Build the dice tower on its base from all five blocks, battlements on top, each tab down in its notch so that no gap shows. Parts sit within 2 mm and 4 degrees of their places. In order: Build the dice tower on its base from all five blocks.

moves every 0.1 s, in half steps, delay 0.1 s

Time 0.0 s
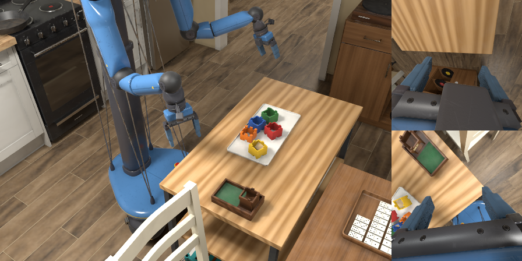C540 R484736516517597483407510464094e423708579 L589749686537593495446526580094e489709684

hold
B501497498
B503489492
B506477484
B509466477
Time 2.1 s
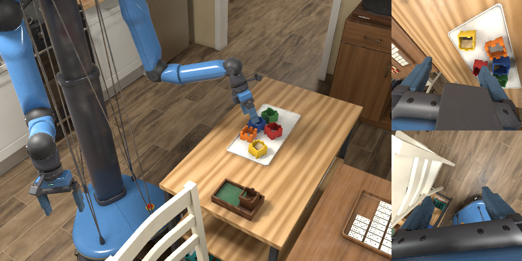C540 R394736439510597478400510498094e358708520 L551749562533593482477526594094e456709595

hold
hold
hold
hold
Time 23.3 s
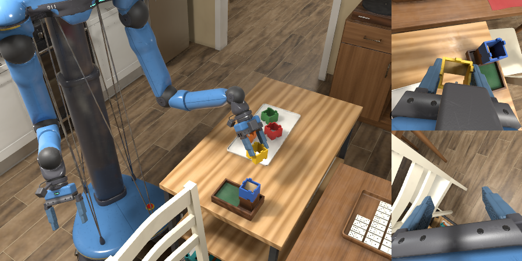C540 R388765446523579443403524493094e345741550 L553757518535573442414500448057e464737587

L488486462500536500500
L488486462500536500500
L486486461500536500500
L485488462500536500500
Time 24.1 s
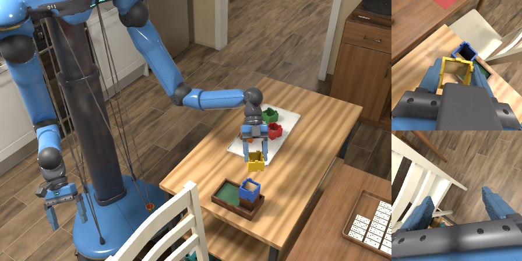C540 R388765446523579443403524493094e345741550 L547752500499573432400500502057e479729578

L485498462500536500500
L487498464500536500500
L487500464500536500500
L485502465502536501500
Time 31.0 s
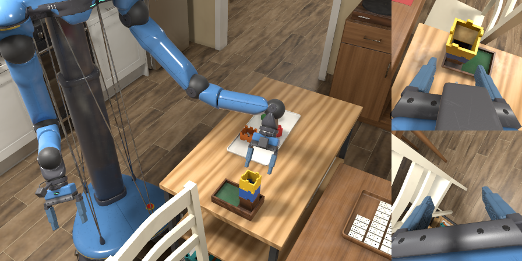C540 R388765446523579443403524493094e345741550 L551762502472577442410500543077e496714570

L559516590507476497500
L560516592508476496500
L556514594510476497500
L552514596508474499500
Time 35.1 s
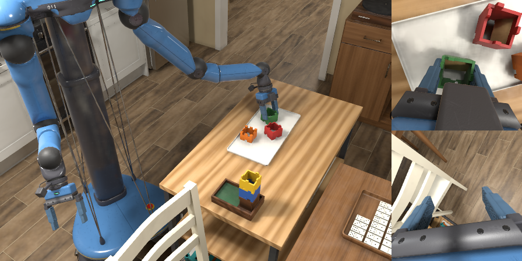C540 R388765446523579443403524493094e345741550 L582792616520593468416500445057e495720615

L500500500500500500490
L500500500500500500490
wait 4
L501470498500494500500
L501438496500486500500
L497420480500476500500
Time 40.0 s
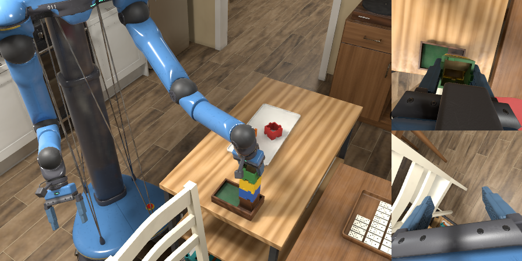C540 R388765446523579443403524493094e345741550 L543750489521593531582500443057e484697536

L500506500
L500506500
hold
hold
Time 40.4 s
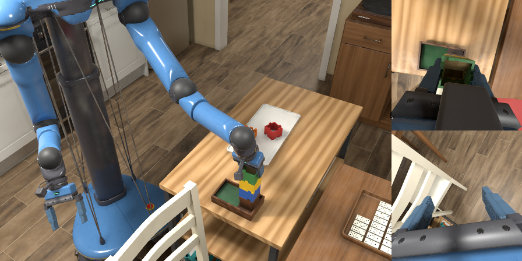C540 R388765446523579443403524493094e345741550 L543751489521593531582500443057e484696536

L500502500498500499520
hold
hold
hold
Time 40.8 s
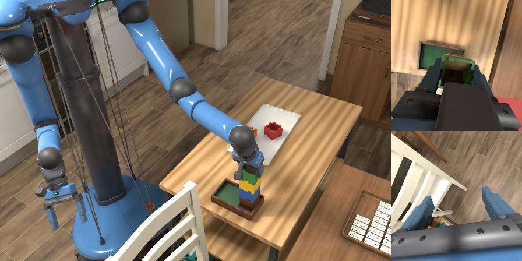C540 R388765446523579443403524493094e345741550 L543751489522593531582499443060e484697536

hold
L500500500
hold
hold
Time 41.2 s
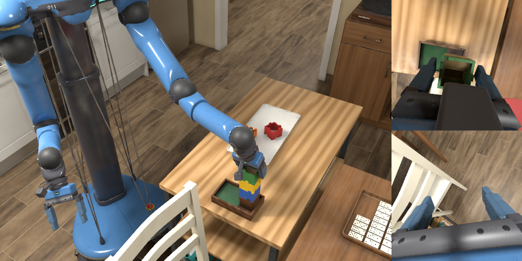C540 R388765446523579443403524493094e345741550 L543751489522593531582499443077e484697536

L515498518503510500500
L533500536504520498500
L543502550504528498500
L547502558505534496500
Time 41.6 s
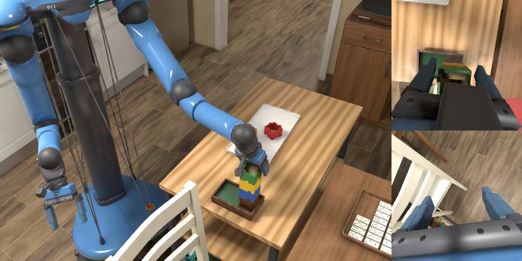C540 R388765446523579443403524493094e345741550 L549751496527592529574500432077e484703542

L547506565505536493500
L542508566505536493500
L535510569505536493500
L532512569505536493500
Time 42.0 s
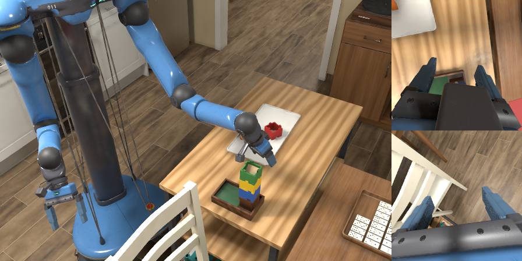C540 R388765446523579443403524493094e345741550 L558753508537590524555500416077e483713551

L528516571505536493500
L525516572503536492500
L521516571502536494500
L519518570502536494500
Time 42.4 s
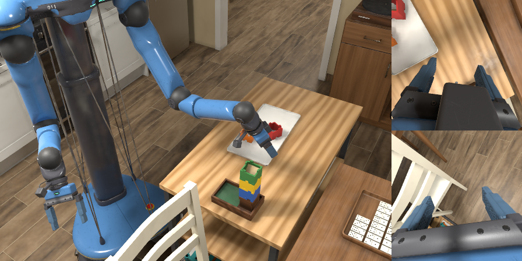C540 R388765446523579443403524493094e345741550 L564756524547587513529499404077e479724565

L516520570503536492500
L514520571503536492500
L514518571500536493500
L514518571500536493500
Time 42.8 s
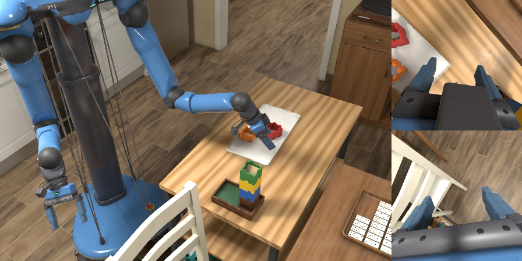C540 R388765446523579443403524493094e345741550 L567761540553585500501500400077e472732579

L514520571500536493500
L512520570500536493500
L512520570499536494500
L512520570497536493500
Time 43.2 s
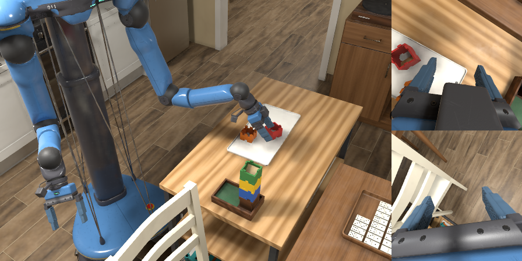C540 R388765446523579443403524493094e345741550 L570765555555582484473500404077e466736590

L512518570497538493500
L510520569497538493500
L512520570497536493500
L511520571497536493500
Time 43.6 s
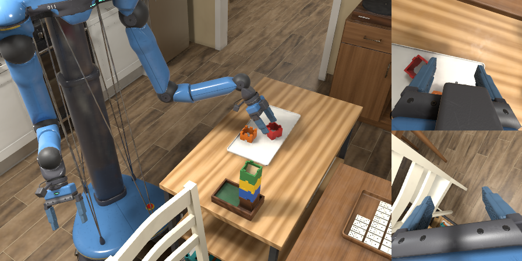C540 R388765446523579443403524493094e345741550 L573770571552579466447499415077e464737597

L509518570496536495500
L508520569498536496500
L509518567498534496500
L507516563496532495500
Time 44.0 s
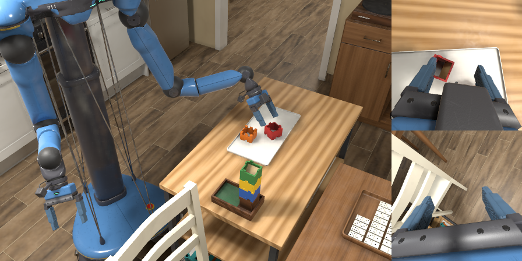C540 R388765446523579443403524493094e345741550 L575774586544575451425500433077e470736603

L506514553497528498500
L504512542498522499500
L503506524498512499500
L500502507500504500500
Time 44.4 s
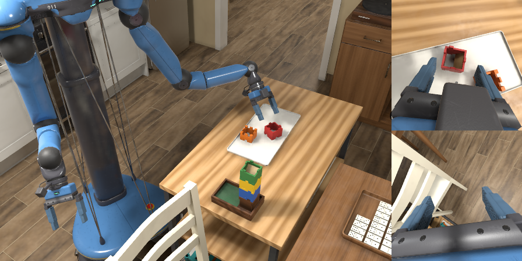C540 R388765446523579443403524493094e345741550 L577777597535573441414500449077e479731610

hold
hold
hold
L512516484
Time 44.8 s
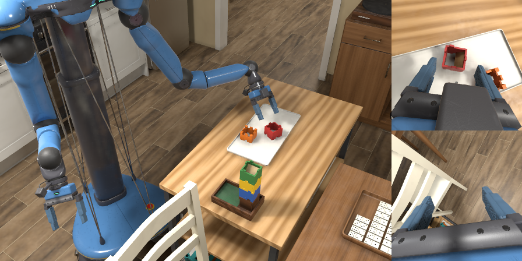C540 R388765446523579443403524493094e345741550 L577777597534573441414500450077e479731611

L523530467
L525538461
L523542465
L517540473
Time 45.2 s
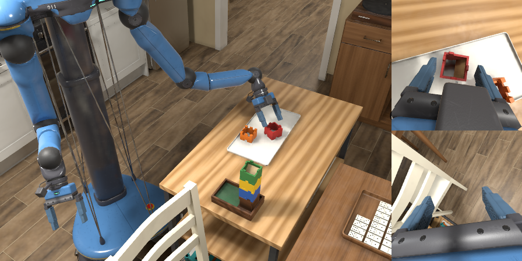C540 R388765446523579443403524493094e345741550 L581784591534573441414500450077e483729610

L512530484
L505516493
hold
hold
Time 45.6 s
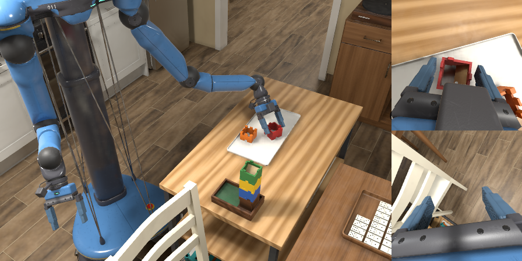C540 R388765446523579443403524493094e345741550 L583789587534573441414500450077e487727609

L500498500500500500460
L500498500500500500460
L500500500500500500460
hold
L500498500500500500460
L500498500500500500460
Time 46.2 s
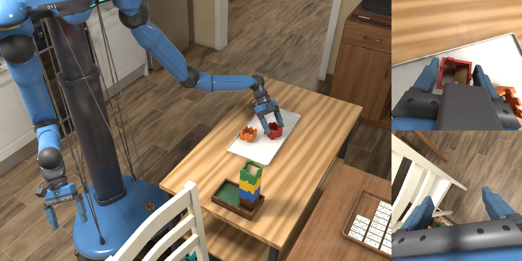C540 R388765446523579443403524493094e345741550 L583789587534573441414500450057e487727609

L498500499500500500490
L500500500500500500490
L500498500500500500490
hold
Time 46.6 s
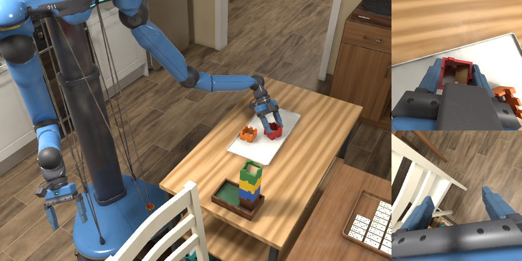C540 R388765446523579443403524493094e345741550 L583789587534573441414500450057e487727608

hold
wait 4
L496470495500498500500
L494440484500496500500
L486426461500494500500
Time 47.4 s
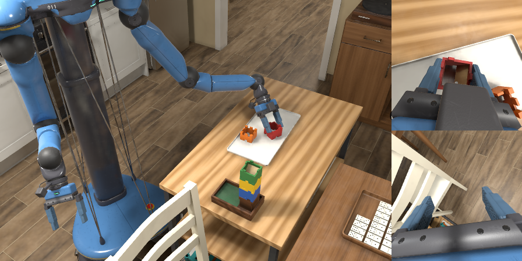C540 R388765446523579443403524493094e345741550 L583785587535573442414500448057e484729607

L477422439500492500500
L471428426500490500500
L470436418498490499500
L469440412498490499500
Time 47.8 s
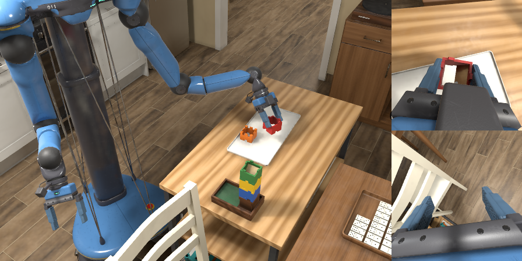C540 R388765446523579443403524493094e345741550 L578770575538574444418500443057e476733603

L469442412500490500500
L468444414500490500500
L468444414497490500500
L468442414497490500500
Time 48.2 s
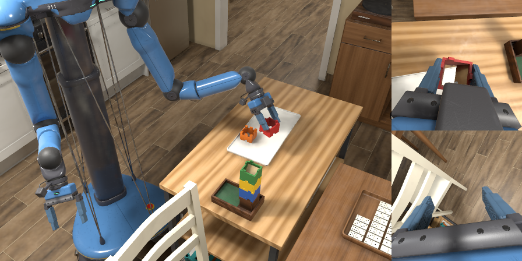C540 R388765446523579443403524493094e345741550 L571757556543574448423501437057e470736596

L468442414500490500500
L468444414500490500500
L468444414500490500500
L466446413500492500500
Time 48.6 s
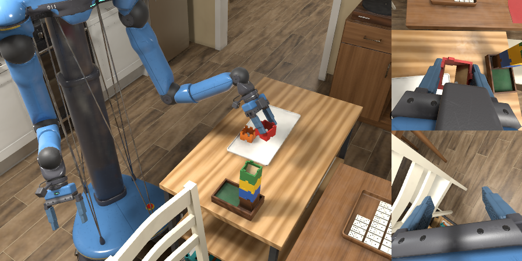C540 R388765446523579443403524493094e345741550 L563743534548573452429500430057e468735588

L466448413500492500500
L466452410498490499500
L465458407497490500500
L465468404500490500500
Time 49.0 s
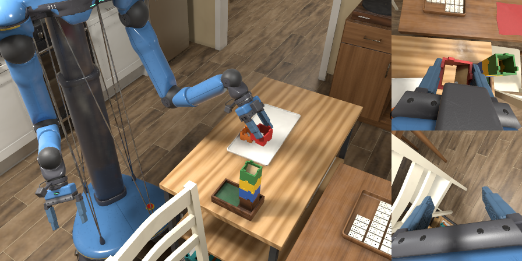C540 R388765446523579443403524493094e345741550 L555732514552573456435500424057e470732577

L463478403500490500500
L464490409500492500500
L469500419500492500500
L476514441
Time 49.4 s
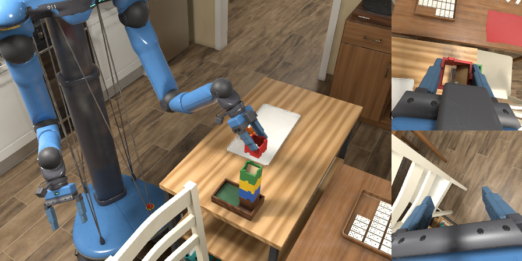C540 R388765446523579443403524493094e345741550 L549729496554573459440500420057e470729568

L485524462500498500500
L493518483
hold
hold
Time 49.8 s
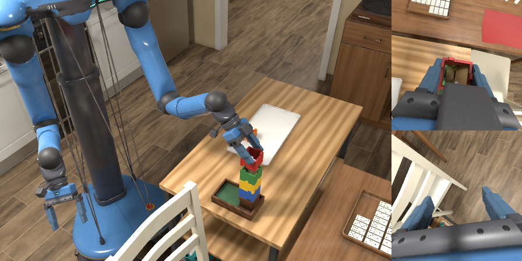C540 R388765446523579443403524493094e345741550 L545732486556573461442501418057e468728564

hold
L501504498499498502500
L501508496
L499508494498498499500
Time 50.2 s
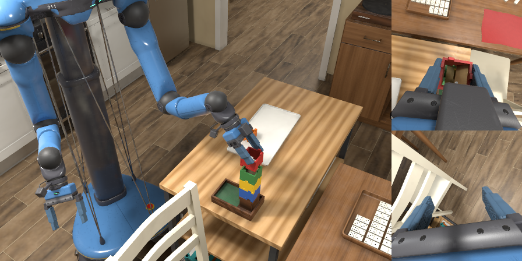C540 R388765446523579443403524493094e345741550 L545733486555574461443500418057e468728564

L501508496
L501508498
L500506500
L499506502
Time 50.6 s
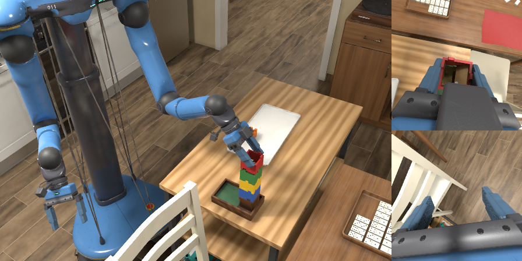C540 R388765446523579443403524493094e345741550 L545735485556573461443500418057e468728564

L500508500
L500508500
L500506500
hold
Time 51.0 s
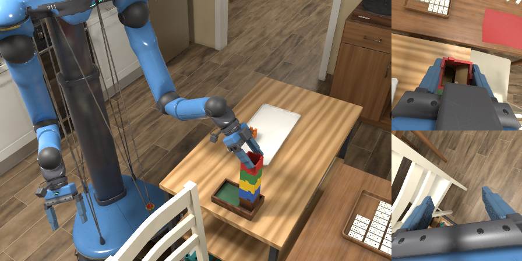C540 R388765446523579443403524493094e345741550 L545737485556573461443500418057e467729564

hold
L500502500500500500520
hold
hold
hold
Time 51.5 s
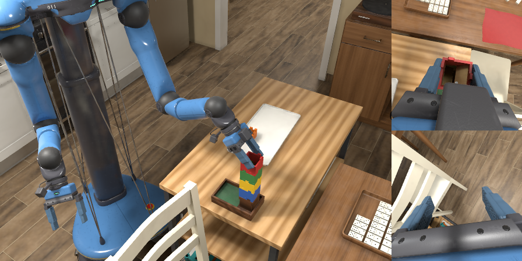C540 R388765446523579443403524493094e345741550 L545737485556573461443500418063e467729564

hold
hold
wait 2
L500470500
L499438504500498500500
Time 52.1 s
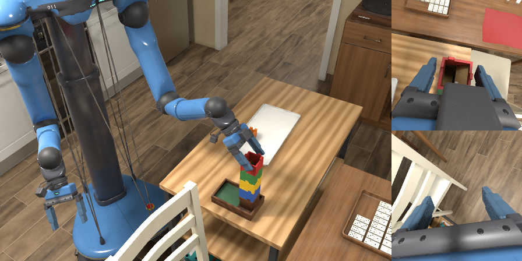C540 R388765446523579443403524493094e345741550 L545737485556573461443500418077e467729564

L497422518500488500500
L496426537500476500500
L495452560500466500500
L491486582502462501500
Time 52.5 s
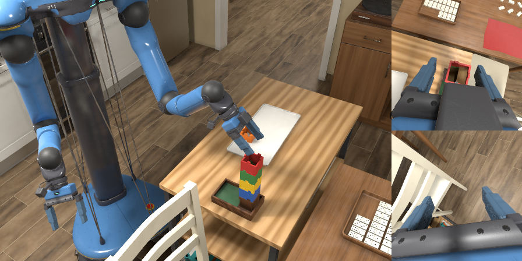C540 R388765446523579443403524493094e345741550 L544721491561573468454500411077e470726560

L491516589502462501500
L492534587500462500500
L492546585500462500500
L491550582500462500500
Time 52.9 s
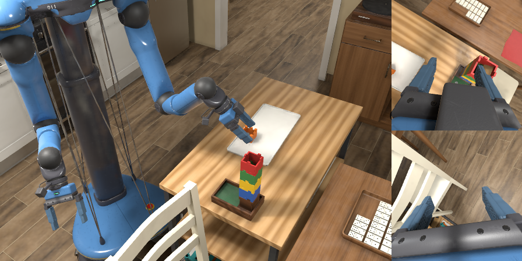C540 R388765446523579443403524493094e345741550 L542726512567573489485499401077e464732569

L492550580500462500500
L493550579502462501500
L496552578502464501500
L499552578500464500500
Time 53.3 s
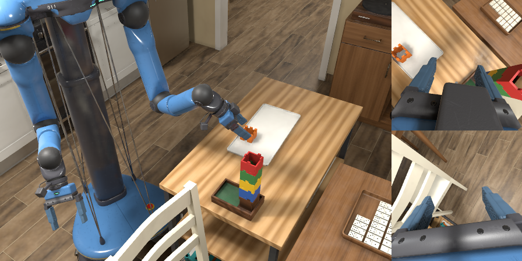C540 R388765446523579443403524493094e345741550 L541736528568573507510500401077e459735575

L502554577500462500500
L503554576500462500500
L506554575502464501500
L510554573502464501500
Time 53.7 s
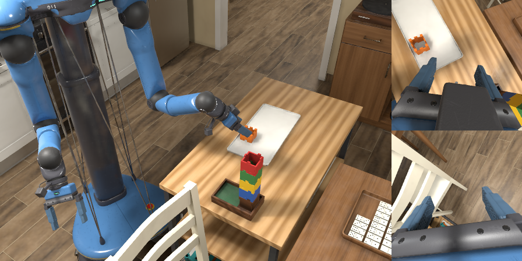C540 R388765446523579443403524493094e345741550 L542748545563574525538499408077e455738583

L512556572500462500500
L514556571500464500500
L515556569500464500500
L516556568500464500500
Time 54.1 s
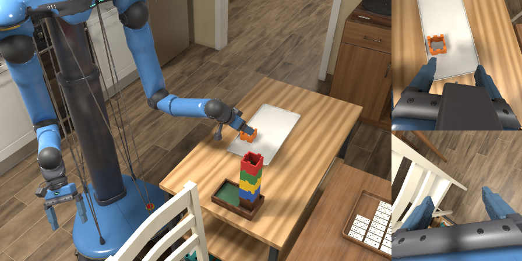C540 R388765446523579443403524493094e345741550 L545761561553574542563500422077e455739586

L515552565500464500500
L513550561500466500500
L511542550500472500500
L510532539500480500500
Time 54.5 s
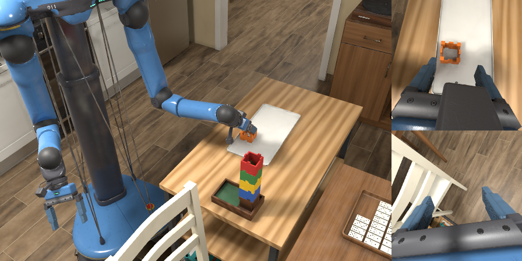C540 R388765446523579443403524493094e345741550 L548773575540574555581500442077e458738587

L505518521500488500500
hold
L498498499
hold
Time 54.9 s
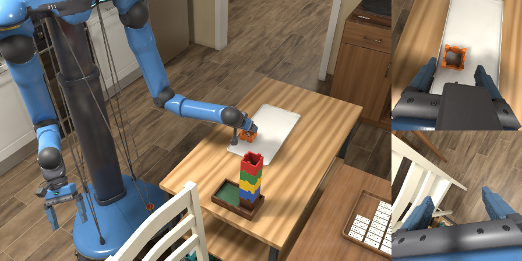C540 R388765446523579443403524493094e345741550 L549776579535574558585500448077e460737587

L500502503
L509516519
L518532537
L520544544
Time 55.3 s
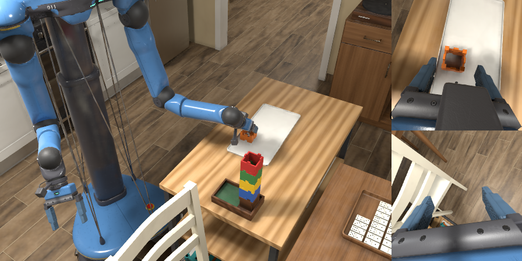C540 R388765446523579443403524493094e345741550 L550779582535574558585500448077e460738587

L518546540500502500500
L515540530
L511532520
L504518508
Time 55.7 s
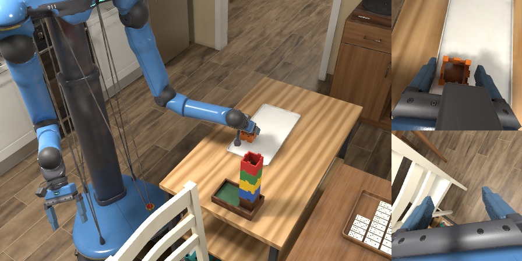C540 R388765446523579443403524493094e345741550 L554788590535574558585500447077e461738590

hold
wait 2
L500500500500500500460
L500500500500500500460
L500498500500500500460
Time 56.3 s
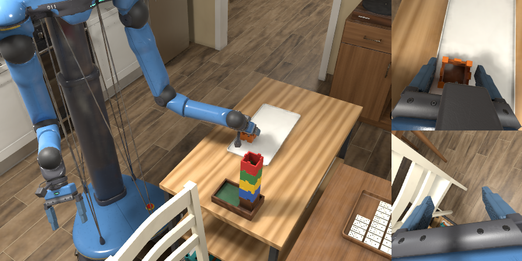C540 R388765446523579443403524493094e345741550 L554790590536573558585500447077e461738590

hold
L500500500500500500460
L500500500500500500460
L500500500500500500490
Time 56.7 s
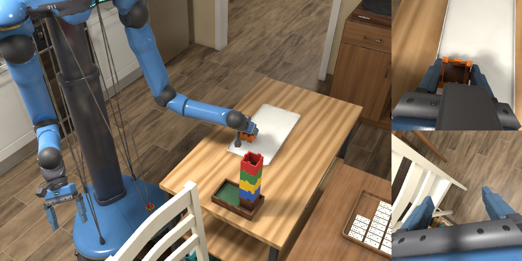C540 R388765446523579443403524493094e345741550 L555790590536573558585500447057e461738590

L500500500500500500490
L500500500500500500490
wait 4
L501472496500506500500
L502444487500514500500
L500428468500522500500
L497422452500530500500
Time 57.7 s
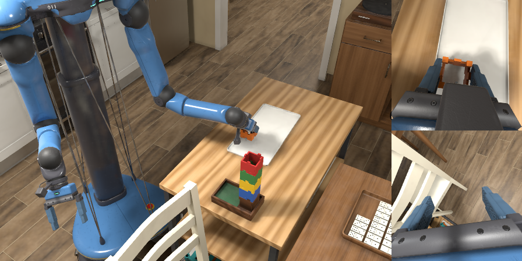C540 R388765446523579443403524493094e345741550 L555784589539574555582500443057e460738590

L498422437500536500500
L497428432500536500500
L498434427501536498500
L497436422500536500500
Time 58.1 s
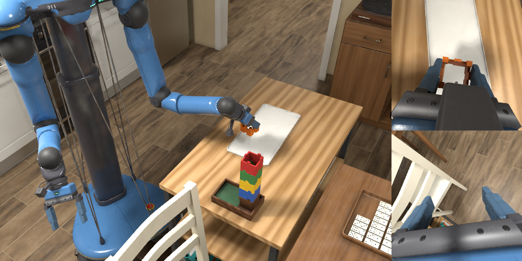C540 R388765446523579443403524493094e345741550 L554767575552574544565500424057e456739590

L495434421500536500500
L495434421500536500500
L495436421500536500500
L495436421500536500500
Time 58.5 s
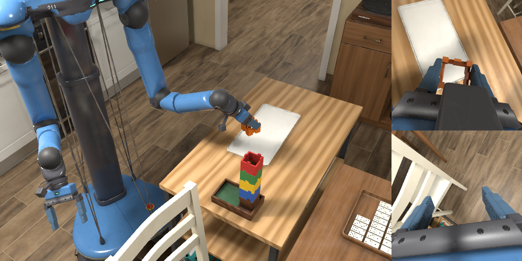C540 R388765446523579443403524493094e345741550 L553752558562574528541500409057e457738586

L494436422500536500500
L494434422500536500500
L493436419500534500500
L493438419499534502500
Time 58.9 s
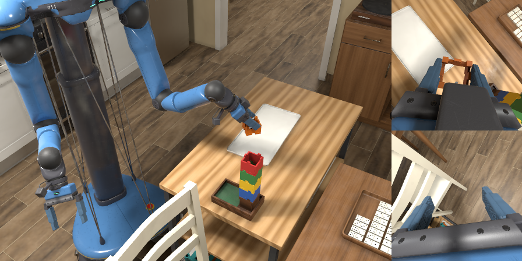C540 R388765446523579443403524493094e345741550 L551738540567573509514500401057e461736580

L493440417499536502500
L490442414498538499500
L489450411498538499500
L490456407500536500500
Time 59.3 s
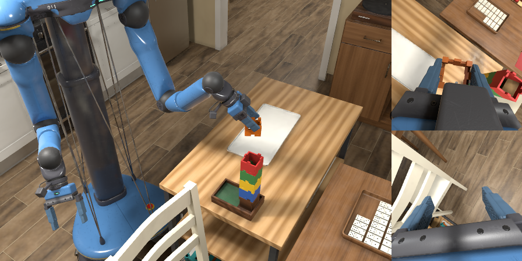C540 R388765446523579443403524493094e345741550 L549724521567574490486500401057e467732571

L488468403500536500500
L487480400500536500500
L487494408499534502500
L489504419497530500500
